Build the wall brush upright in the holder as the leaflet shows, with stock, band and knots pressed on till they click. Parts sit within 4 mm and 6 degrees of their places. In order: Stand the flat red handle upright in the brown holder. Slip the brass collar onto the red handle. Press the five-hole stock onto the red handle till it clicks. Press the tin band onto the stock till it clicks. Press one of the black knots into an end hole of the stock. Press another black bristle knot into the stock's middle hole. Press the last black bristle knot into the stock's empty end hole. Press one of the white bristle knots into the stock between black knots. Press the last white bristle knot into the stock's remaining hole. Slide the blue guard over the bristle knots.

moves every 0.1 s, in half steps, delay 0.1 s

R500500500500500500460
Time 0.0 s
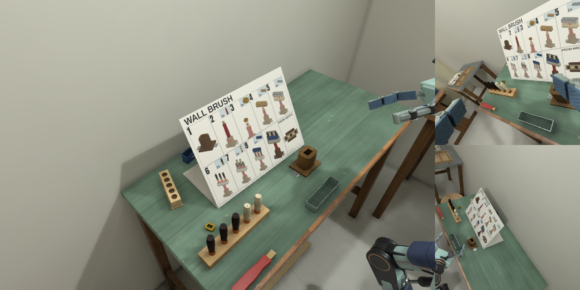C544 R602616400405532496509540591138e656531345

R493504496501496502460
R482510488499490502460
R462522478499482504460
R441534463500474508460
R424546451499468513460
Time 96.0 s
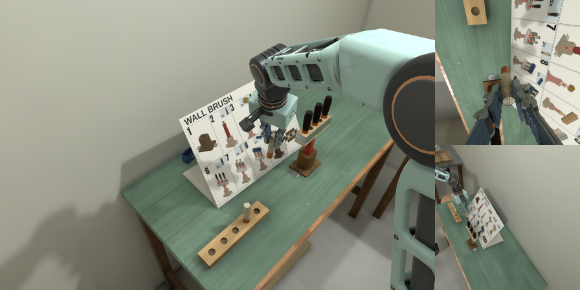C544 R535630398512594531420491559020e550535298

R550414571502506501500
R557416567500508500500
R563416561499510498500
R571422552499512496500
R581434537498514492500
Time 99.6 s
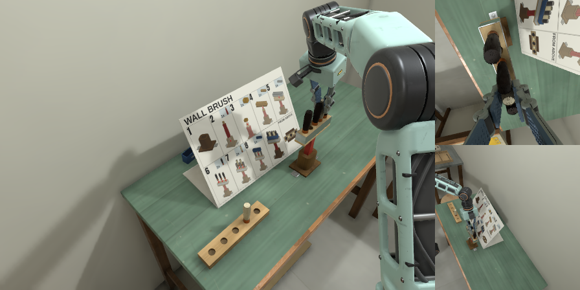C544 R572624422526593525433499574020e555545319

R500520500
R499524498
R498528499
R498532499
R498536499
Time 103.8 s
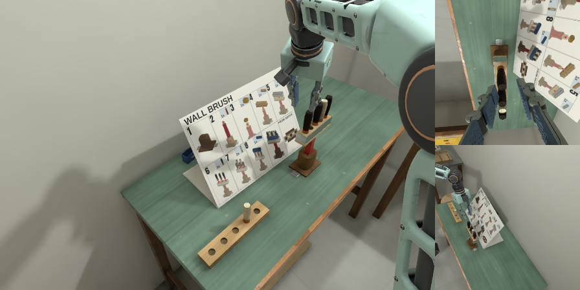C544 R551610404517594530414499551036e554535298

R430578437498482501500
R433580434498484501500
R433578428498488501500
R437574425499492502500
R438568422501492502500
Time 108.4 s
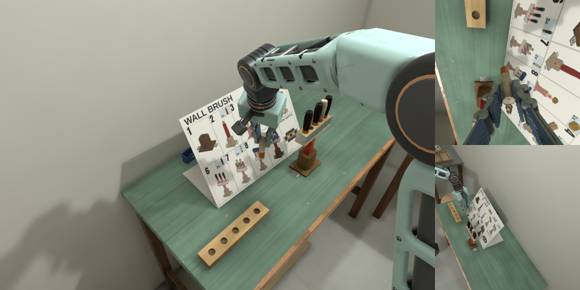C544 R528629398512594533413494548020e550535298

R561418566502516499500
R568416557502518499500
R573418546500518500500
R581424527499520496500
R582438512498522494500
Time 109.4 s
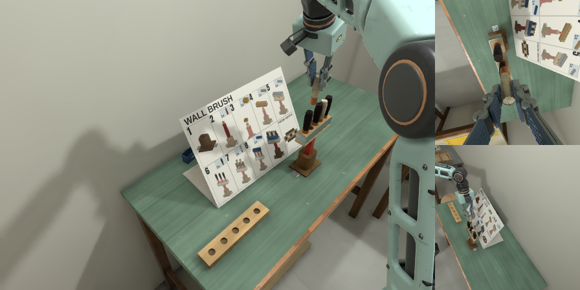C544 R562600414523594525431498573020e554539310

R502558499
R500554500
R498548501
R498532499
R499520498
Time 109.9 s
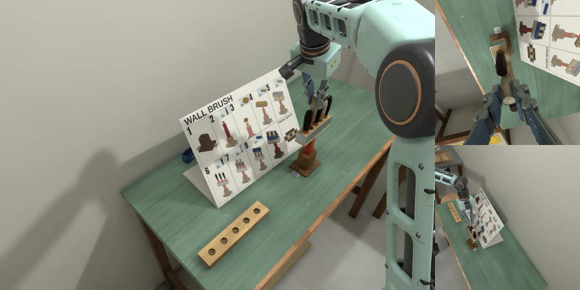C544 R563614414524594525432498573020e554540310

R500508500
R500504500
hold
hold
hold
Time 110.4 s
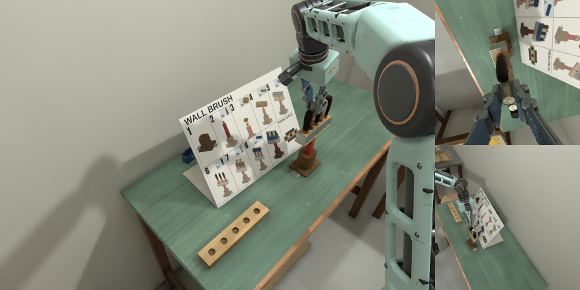C544 R563617413524594525432498573020e554540310

R500504500
R500508500
R502510501
R502510501
R502512499
R499512498
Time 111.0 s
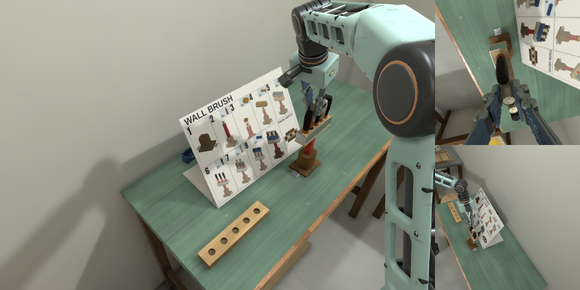C544 R563619414524594525432498573020e554540311

R500510500
R500510500
R500510500
R500510500
R500510500
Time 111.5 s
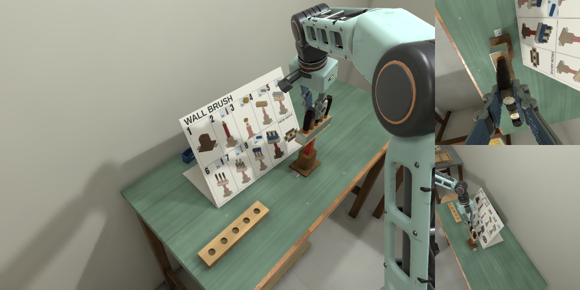C544 R563622414524594525432498573020e553540311

R500510500
R500510500
R500512500
R500516500
R500520500
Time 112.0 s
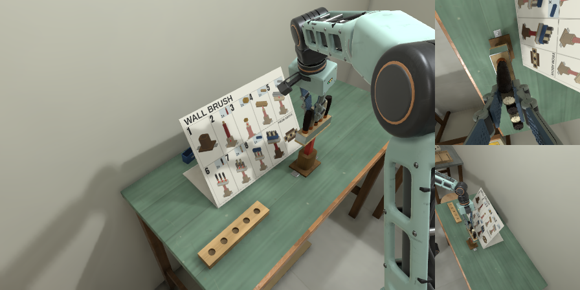C544 R563624414524594525432498573020e553540311

R502524501
R502528501
R502532501
R501502504500500500500
R501502502498500501500
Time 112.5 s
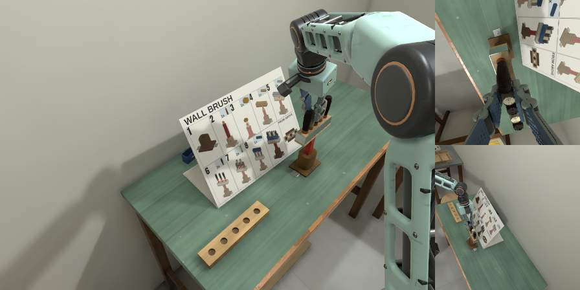C544 R563624414525593526432498573020e553540311

hold
R500502500501500502500
R500502500
hold
hold
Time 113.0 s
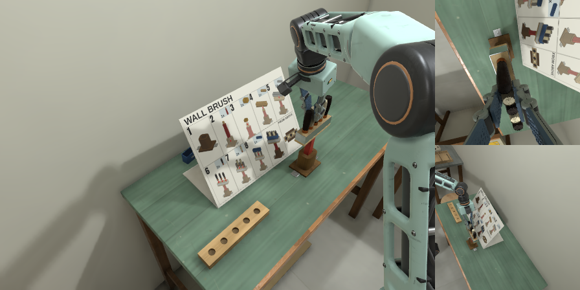C544 R563624414524594525432498573020e553541312

R499502498
R499502498498500501500
R500502500
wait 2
R500498500
R500494500
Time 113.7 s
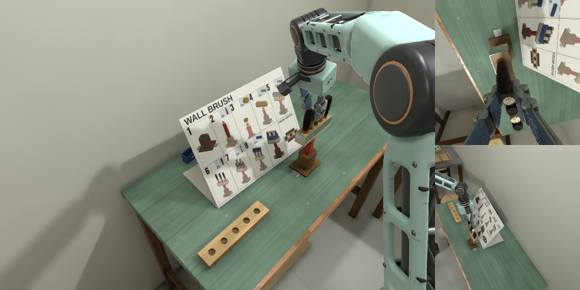C544 R563624414524594525432498573020e553540312

R500492500
hold
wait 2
R499500498
R499502498500500500512
R500500500
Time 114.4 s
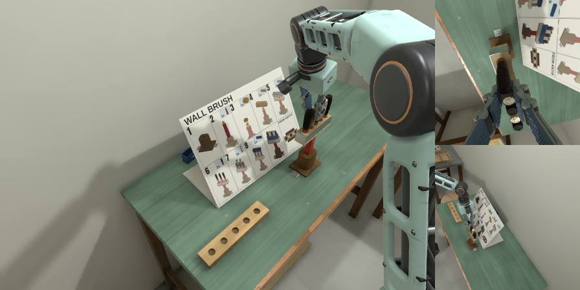C544 R564623414524594525432498573020e553540312

hold
hold
hold
hold
R500490500
R500476500
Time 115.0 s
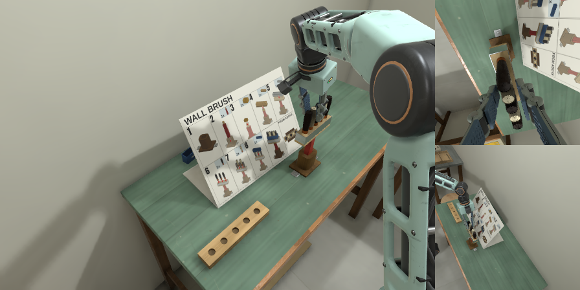C544 R564623414524594525432499573032e553541312

R498456499
R494442493502500501500
R479438483503498503500
R458442470504496505511
R433456455504496507500
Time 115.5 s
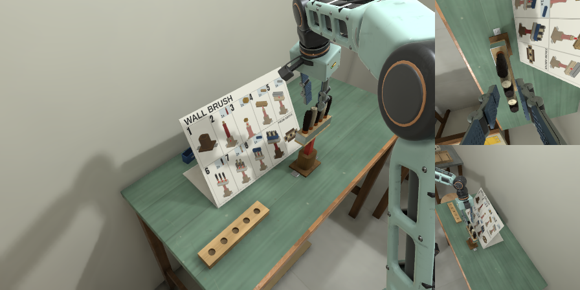C544 R561612412523594526431497573032e554538308

R415470441507494509500
R399482439507492509500
R394492441505494509500
R390504448505494509500
R386512451505494509500
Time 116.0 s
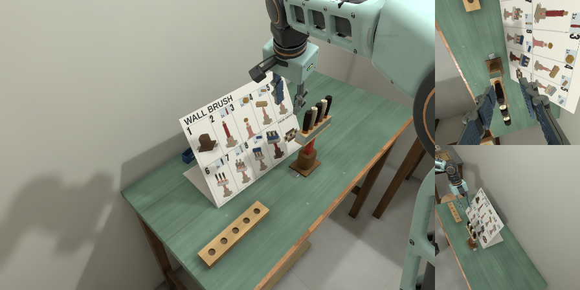C544 R538604398514594533428487568043e553533292

R383520456505494509500
R384528465504494507500
R386536472504494505500
R386544479504494505500
R390550486504494505500
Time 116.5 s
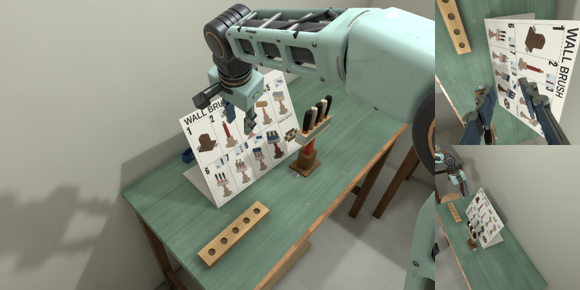C544 R507610387506593537426479564043e549532288

R392556494503496503500
R395560503502496501500
R399564512504496499500
R404572521506496498500e432542555
R411576532505498496500
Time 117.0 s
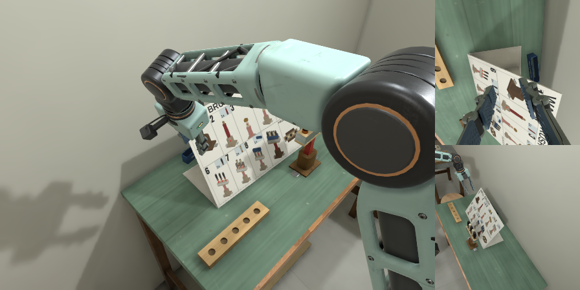C544 R478625386504591540423477560043e534539299

R422580547507498494500
R434582561507498490500
R455580575509500487500
R477574588508502485500
R503564599510502483500
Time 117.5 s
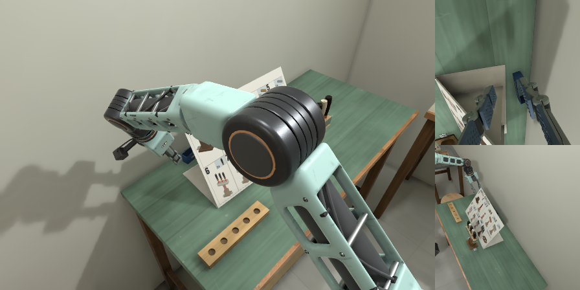C544 R458647400512588545421481558043e513558314

R524556605511502480500
R538542604510502478500
R542530590509502481500
R536516567508502485500
R524508541505502490500
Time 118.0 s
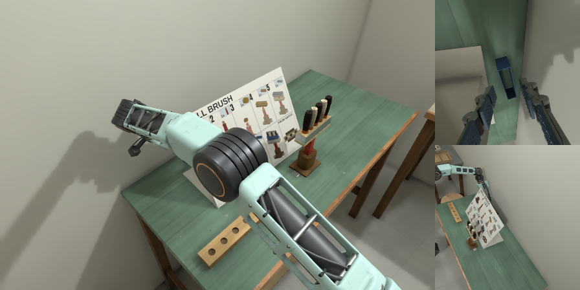C544 R463660425529581551420491559043e502585328

R512504519
hold
hold
hold
R500510500502500499500
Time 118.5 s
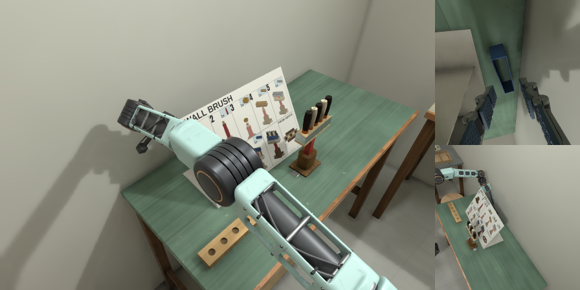C544 R466661431533579553420493560043e502591331

R501524502
R501542502
R501552502
R500550500
R500542500
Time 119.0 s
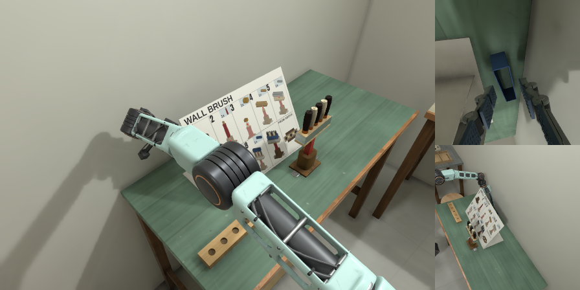C544 R466669431533578553420493560043e501594331

R500528500
R500516500
R500504500
hold
R500500500500500500481
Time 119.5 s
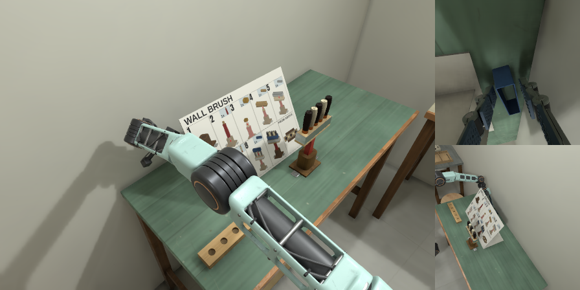C544 R466676431533578553420493559043e500598332

hold
hold
hold
hold
hold
hold
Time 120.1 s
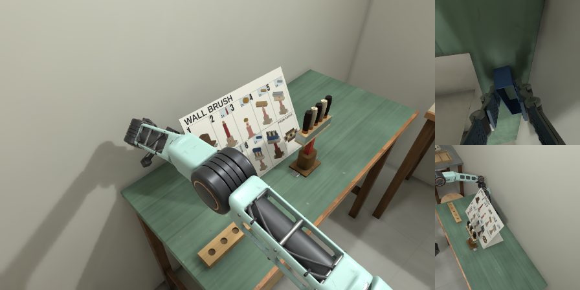C544 R466676431533578553420493560027e500598332

hold
R500490500
R499476498
R492458488501500504500e507464496
R485444475500502506500
R473430456497502511500
R462422440496502516500
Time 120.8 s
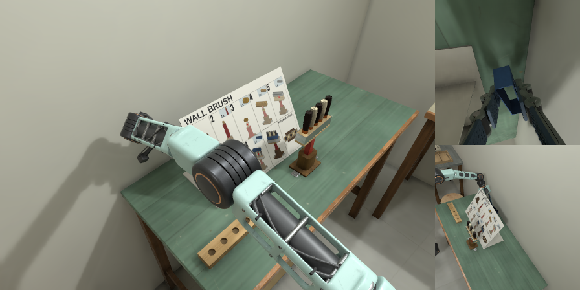C544 R465668429531578554420491560027e501591330

R456414434496502516500
R455410438496502516500
R461404451498502513500
R471392465499502511500
R487388483500500506500
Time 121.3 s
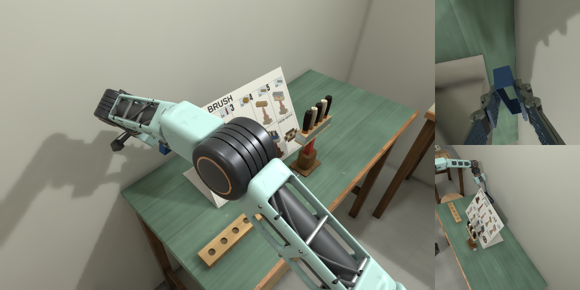C544 R454644413520583551423481561027e504571320

R507388502502500501500
R532394518503500497500
R553400526504502493500
R576412532504502491500
R591426534505504488500
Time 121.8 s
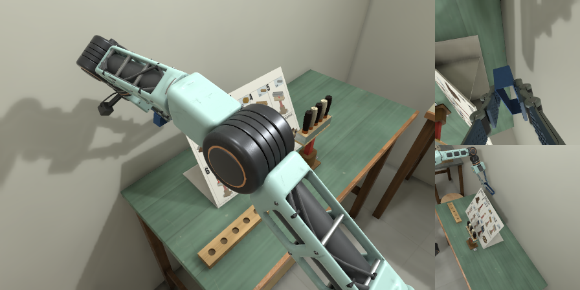C544 R459615413520583553424479561027e509564318

R604442530503504489500
R609454525503506489500e553458495
R618464518501506489500
R620474511499506490500
R623484506499508490500
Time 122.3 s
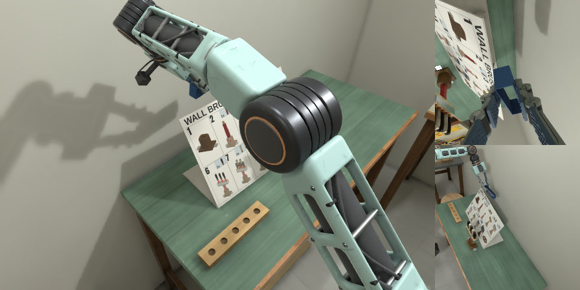C544 R487600420530579554424485564027e522554316

R623492500499508490500
R626502495498508492500
R626506489496508493500
R622514484494508493500
R617520479495508495500
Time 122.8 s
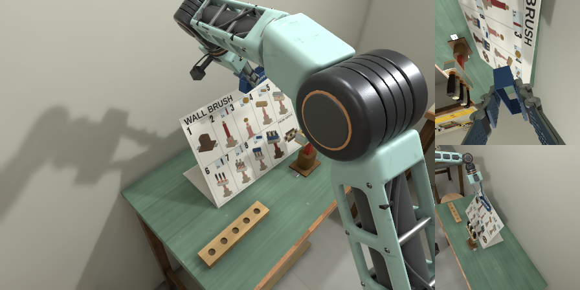C544 R521599420539577550428492569027e536543309

R616526475495508497500
R613528474495506497500
R603528475495506497500
R587524477495506497500
R562518484495504497500
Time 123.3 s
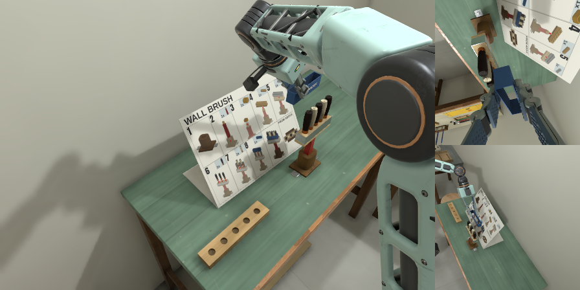C544 R552606414545578544432497573027e546537301

R539512491
R517506495499502498500
R503500497500502500500
hold
hold
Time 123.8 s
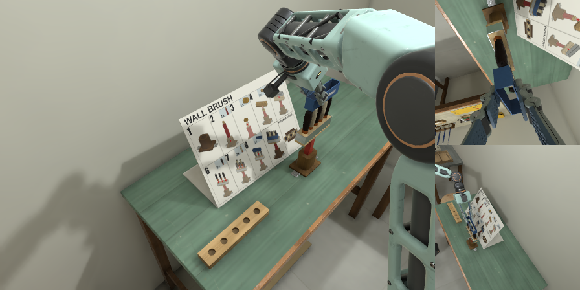C544 R562609411546578541434499575027e549536300

R500506500
R500510500499500498500
R499518502
R497524503
R498530501
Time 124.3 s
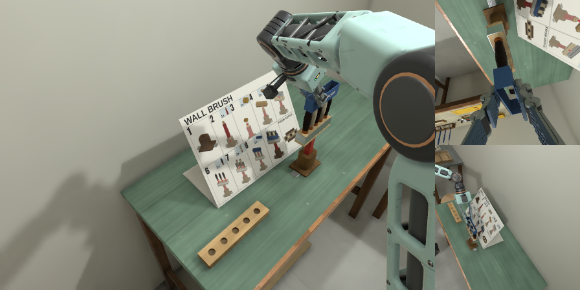C544 R561610411547578541434500575027e548536300

R500534500
R500540500
R500544500
R500546500
R500546500
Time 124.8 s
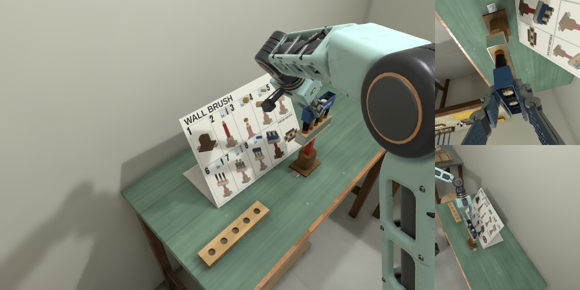C544 R561620412547578541434500575027e547537303

R500542500
R500532500
R499522498
R500512500
R500504500
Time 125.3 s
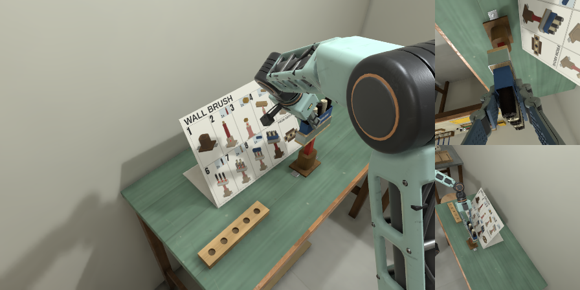C544 R561630412547578541434500575027e545539306

hold
hold
R500502500500500500514
hold
hold
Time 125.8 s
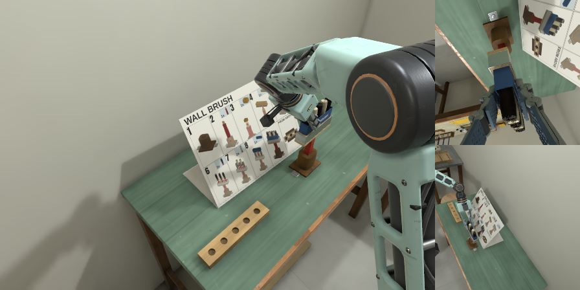C544 R561631412547578541434500575034e545539306

hold
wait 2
R500492500
R500482500
R500466500
R500454500
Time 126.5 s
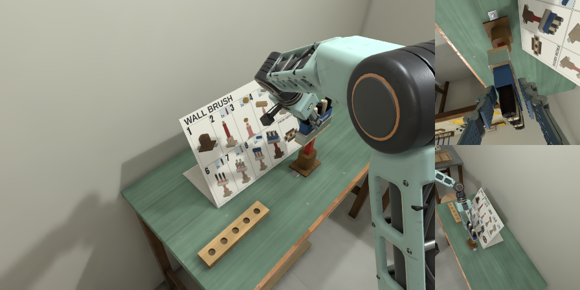C544 R561629411547578541434500575042e545539306

R500444500
R500438500
R497438497
R490440493499500498540
R473450477499500498540
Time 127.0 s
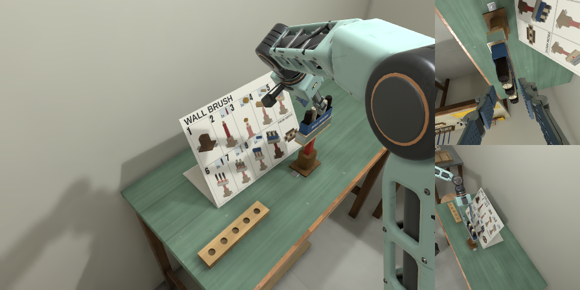C544 R561614411547578541434500575042e548536301

R455462461500500500540
R436470445500500500540
R422476433500500500540
R421476433500500500540
R431474441500500500540
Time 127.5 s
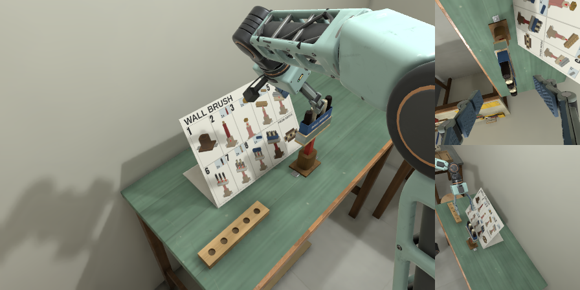C544 R547604399547578541434500575096e548533292

R451482458498502501528
R469488473
R487494489
R497498497
hold
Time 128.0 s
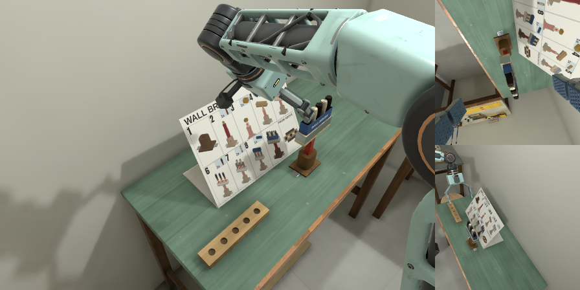C544 R535599389547578541434500575138e548532287

hold
hold
hold
hold
hold
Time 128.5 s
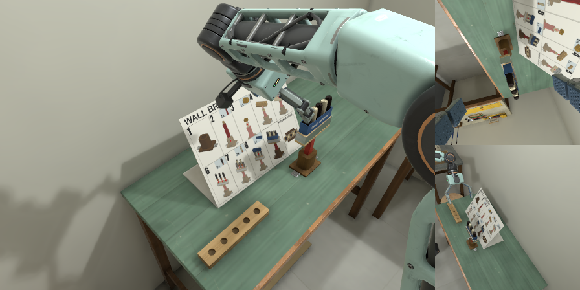C544 R535599389547579540434500575138e548532287

hold
hold
hold
hold
hold
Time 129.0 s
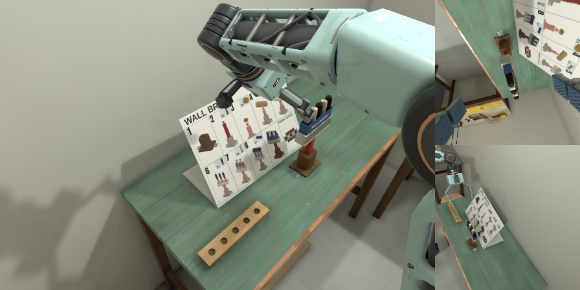C544 R535599389547579540434500575138e548532287

done
